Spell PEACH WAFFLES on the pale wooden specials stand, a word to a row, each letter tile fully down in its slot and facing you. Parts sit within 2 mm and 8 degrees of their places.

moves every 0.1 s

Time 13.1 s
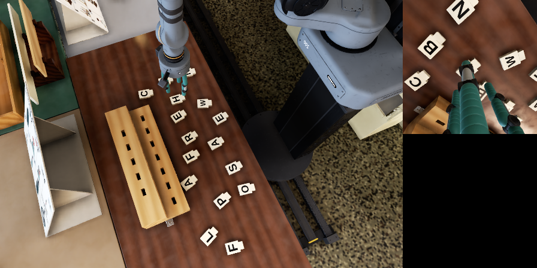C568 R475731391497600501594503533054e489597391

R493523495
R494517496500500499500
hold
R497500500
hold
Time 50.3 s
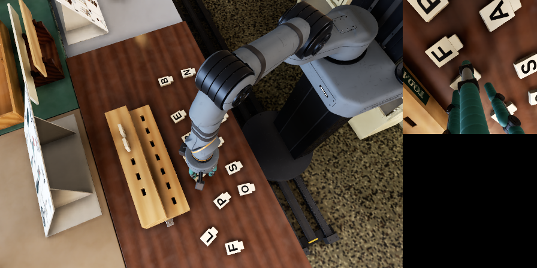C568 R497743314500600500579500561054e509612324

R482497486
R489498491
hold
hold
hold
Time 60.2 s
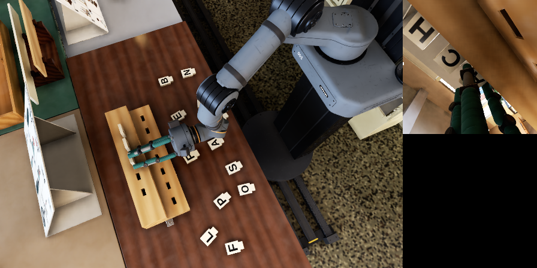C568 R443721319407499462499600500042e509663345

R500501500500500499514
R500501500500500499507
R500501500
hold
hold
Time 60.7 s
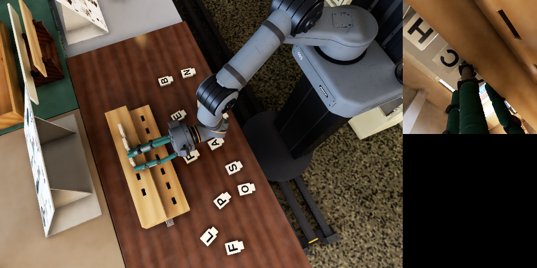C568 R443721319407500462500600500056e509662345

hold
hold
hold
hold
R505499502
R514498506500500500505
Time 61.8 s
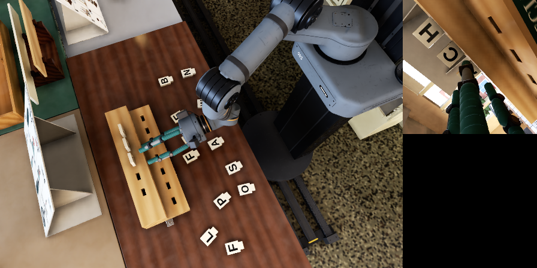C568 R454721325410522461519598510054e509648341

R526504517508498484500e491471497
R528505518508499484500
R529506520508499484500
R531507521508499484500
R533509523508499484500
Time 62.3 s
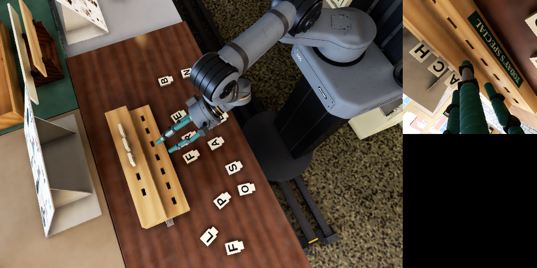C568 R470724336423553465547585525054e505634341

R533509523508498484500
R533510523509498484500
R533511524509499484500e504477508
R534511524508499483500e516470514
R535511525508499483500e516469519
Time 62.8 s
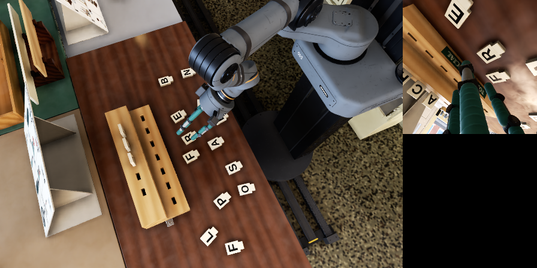C568 R488729348443578473568563537054e507622345

R535512525509499483500e512474518
R533512523510499482500e505478517
R531510521509499482500e498481517
R529511520509499483500e494484514
R527512520509498483500e495488514
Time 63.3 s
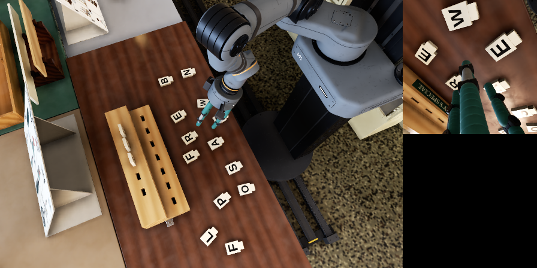C568 R505736360470594486582533546054e509612353

R524512517508498482500e494490515
R520512514508498483500e490495512
R515512511507498485500e489499509
R508508505505499488500
R503503501503499493500
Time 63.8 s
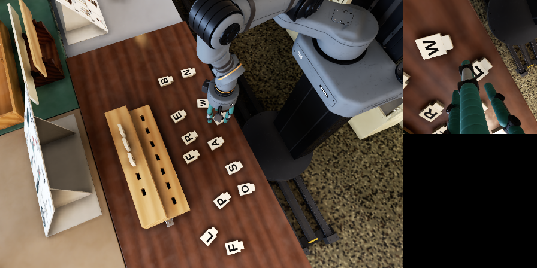C568 R514742367497600499586503552054e505610359

R501501501
hold
R500500500500500500500
hold
R500504499
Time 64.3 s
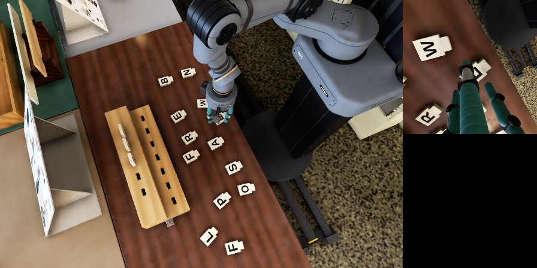C568 R515742367500600500585500552054e504610359

R500511499
R500513499
R500511499500500500482
R500507500
R500504500
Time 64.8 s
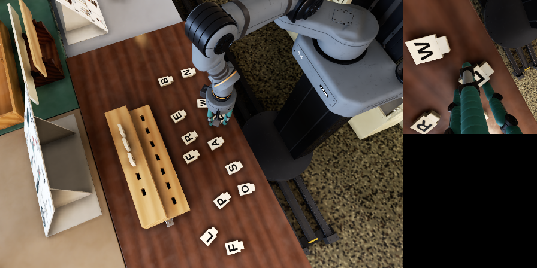C568 R515748367500600500585500552044e503616357

hold
hold
hold
hold
R500501500500500500504
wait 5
R500494500
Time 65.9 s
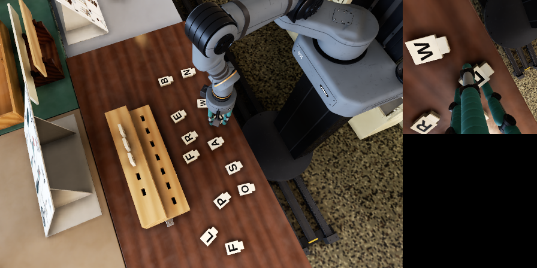C568 R515747367500600500585500552042e503616357

R499487499499500501500
R494484495497501507500
R489484490495502513500e521488495
R483483484493502516500e528488497
R478482480492501516500e529489502
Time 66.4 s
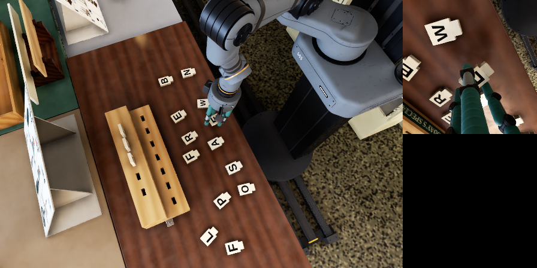C568 R509738361480598492584521549042e511609357

R475483477492501516500
R472483473492501516500
R470483471492501516500
R469482469492500516500
R468482469491500516500
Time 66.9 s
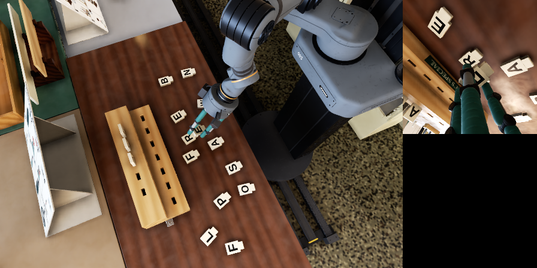C568 R493728346453585478574552543042e521607355

R467483469491501517500
R467484468491501517500
R467484467491501516500
R466484467491501516500
R467485468491501516500
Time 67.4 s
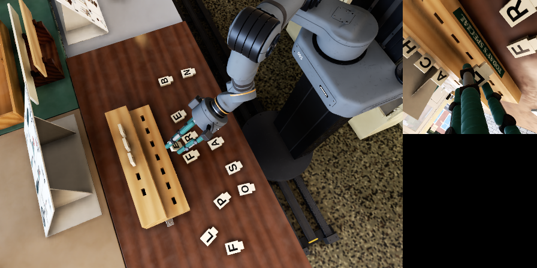C568 R474719329430563467555578531042e525613351

R468486469491501516500
R468487470491502517500
R470489471492502517500
R473491472492501516500
R474494475491501516500
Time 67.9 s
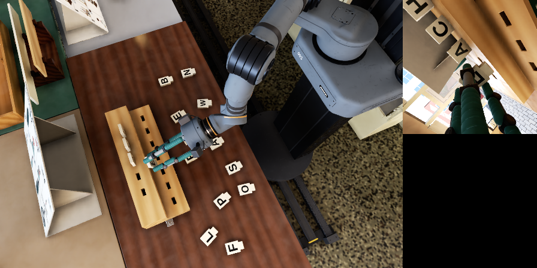C568 R459713314415536462532593517042e526628347

R476496479491501516500
R480499482492502516500
R485503486492502515500
R490505491493501513500
R495505496496500509500
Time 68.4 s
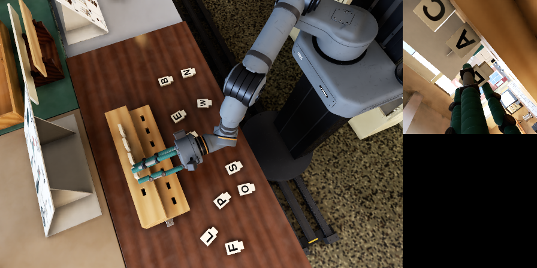C568 R449713305408503462502600501042e526652346

R498503499498500504500e503519504
R500502500499500501500
hold
hold
hold
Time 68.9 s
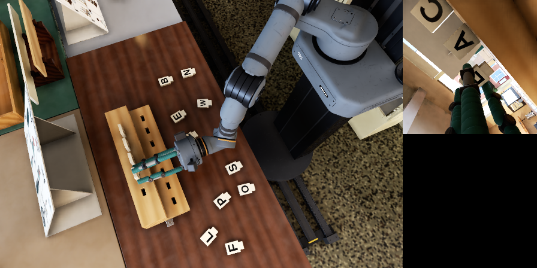C568 R449714305408500462500600500042e527657348

hold
hold
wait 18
R499503503
R498506505500501501500
R498507503
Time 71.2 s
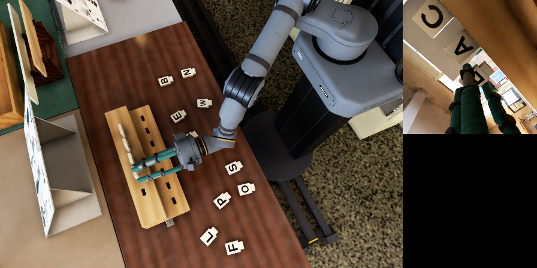C568 R448715306407500462500600500042e526659348

R499506500
R500508500
R500509500
R500511501
R500510500
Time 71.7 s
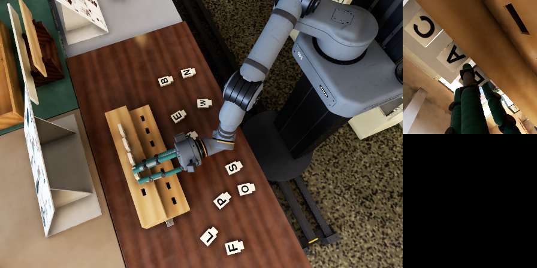C568 R448720307407499463499600500042e527664349

R500507500
hold
hold
R500502500501500499500
hold
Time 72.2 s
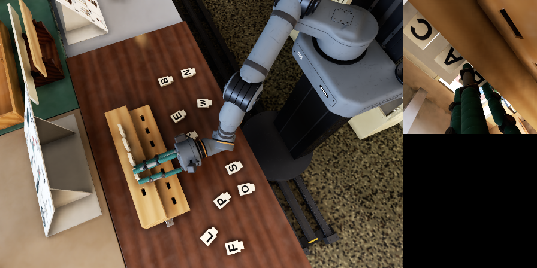C568 R448721307407499463499600500042e527665349

hold
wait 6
R500502500500500499515
R500502500500500499507
hold
hold
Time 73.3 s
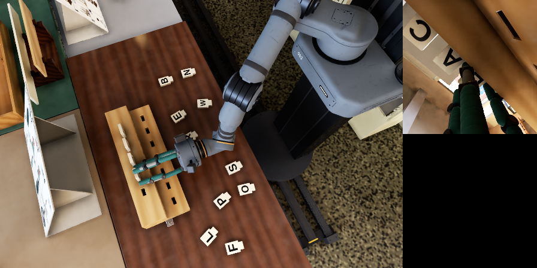C568 R448721307407500463500600500049e527665349

R505499502
R513498506
R516495506503500497505
R515493502507499491500
R515493499510499486500
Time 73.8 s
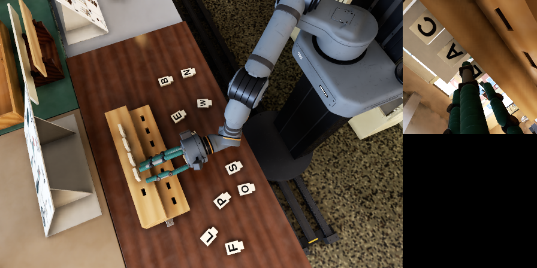C568 R454720308408505462504600503051e529656347

R518496496510498484500
R521499494509497484500
R523502493509497483500
R526504490508496483500
R529506489508495483500
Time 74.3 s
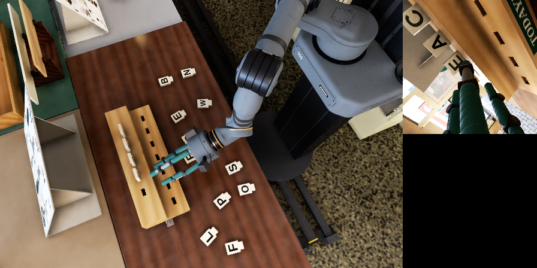C568 R465719305416538461533592521054e531630341

R531508488508495483500
R532509488507495482500
R532510487506494482500
R532511487506494482500
R532512487506494482500
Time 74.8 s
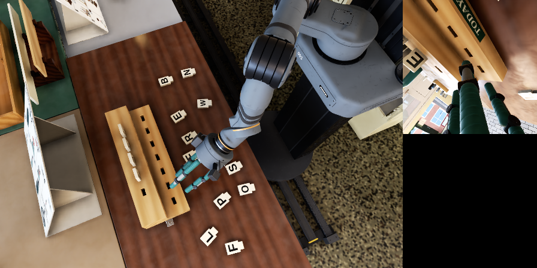C568 R481724299437567460556574536054e532615337

R532513486506494481500
R532513486506494481500
R531513486506495482500
R529513488507495483500
R528514488509495483500
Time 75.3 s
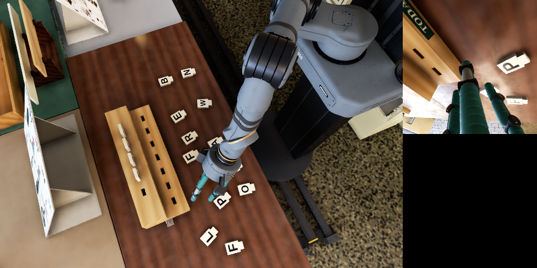C568 R500732291470589465573545551054e530610333

R526515489511495484500
R524515490512496485500
R520513492513497488500
R515511494513497491500e493503459
R513510496513498493500e498508466
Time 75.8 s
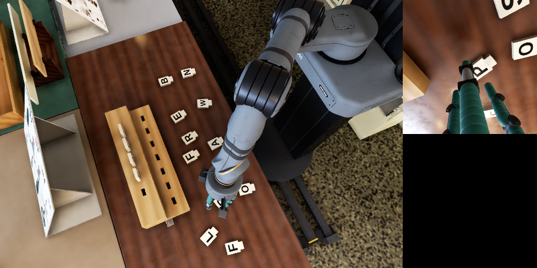C568 R512739286495599486577513563054e526611317

R507508499512499496500e501510474
R503505501510500498500
R501503501
hold
R500500500500500501500
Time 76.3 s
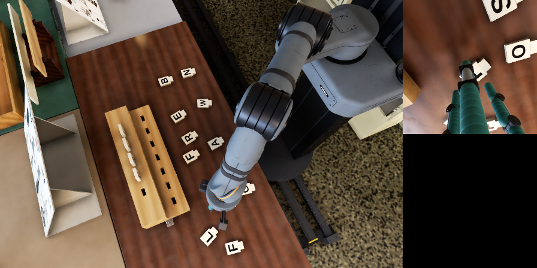C568 R514742286500600500577500564054e526615309

hold
hold
R500506499
R501513499
R501513500
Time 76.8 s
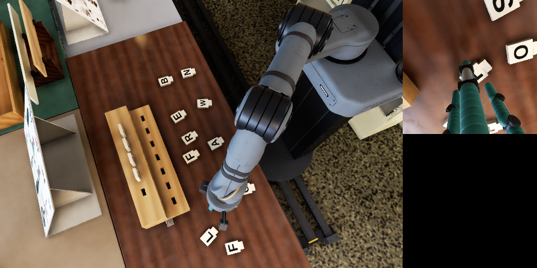C568 R514745286500600500577500564054e527617308

R500509500500500500482
R499505500
R500503500
hold
hold
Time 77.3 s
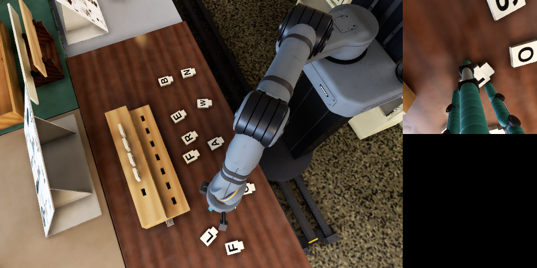C568 R514748286500600500577500564054e526620307

hold
hold
hold
hold
hold
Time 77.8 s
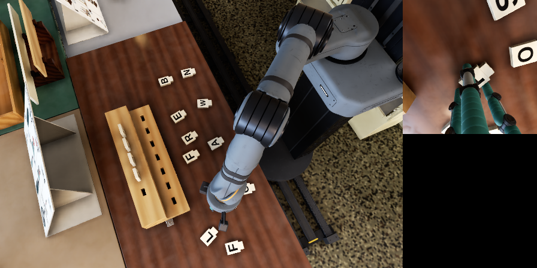C568 R514748286500600500577500564042e526620307

hold
R500500500500500500504
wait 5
R500493500
R499487500499500500500
R496485499493501503500
R492486499487502506500
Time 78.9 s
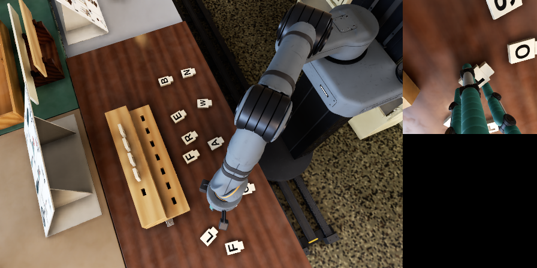C568 R513743286498600496577505563042e527615309

R487484500485503509500
R483483501486504510500
R478483500488503513500
R475483501490503515500
R473482502492504517500
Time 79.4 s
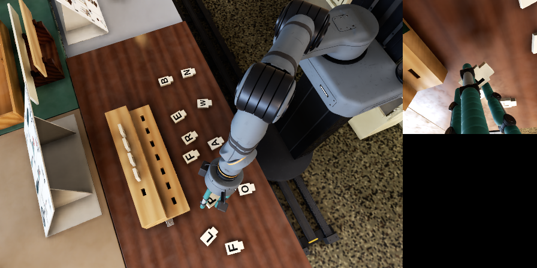C568 R505735286479594473577533555042e526607314

R472483502493505517500
R471483502494504518500
R469482503494504518500
R468482503494505518500
R468483502493505518500e501514495
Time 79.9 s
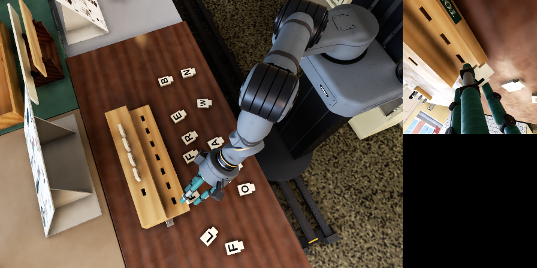C568 R487724288446576465564565542042e528609315

R468484501493505518500e500518494
R469485501493505518500
R469485501493504517500
R469486502492504517500
R471489501491504517500
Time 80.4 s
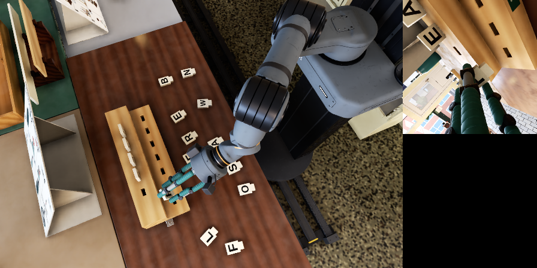C568 R470716290422550462542586528042e526619314

R473491501491504517500
R476493500491504517500
R478496500490503517500
R482499500490502516500
R486502500490502515500
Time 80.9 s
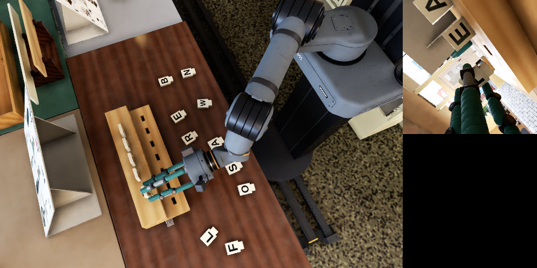C568 R457712290409517462514599510042e524641318

R491504500491501512500
R496505499494500509500
R499504499497500505500
hold
R500500499
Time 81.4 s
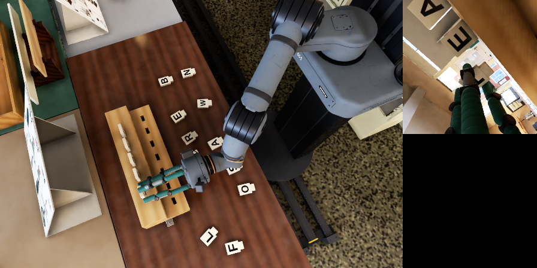C568 R454714291407500462499600501042e525655321

hold
hold
hold
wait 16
R499502503
R498504506499500500500
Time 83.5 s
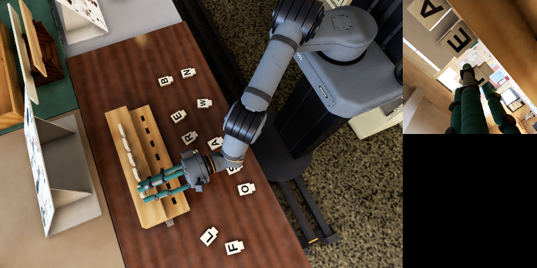C568 R454714291407500462500600500042e525655321

R497504507
R498504506
R499504504
R500505501
R500508500
